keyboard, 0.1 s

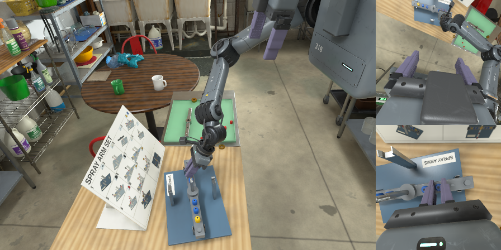R -59 758 641, -50 86 -7, -13 1 99, 16. L 162 233 586, -17 98 11, -13 -13 98, 94. Base. Camera 1687, -5 63 78, 100 8 0

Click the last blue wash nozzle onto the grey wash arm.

R> z15
